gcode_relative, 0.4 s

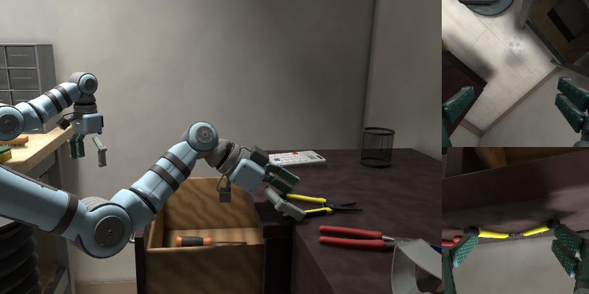R 611 -443 255, 56 -63 -53, 79 61 11, 112. L 552 212 218, 0 0 -100, 0 100 0, 120. Camera -46 -790 554, 74 62 -25, 64 -77 1

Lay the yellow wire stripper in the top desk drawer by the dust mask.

T1 G91 G1 X1.8 Y-2.7 Z7.0 A-0.6 B0.8 C0.2 S119.9
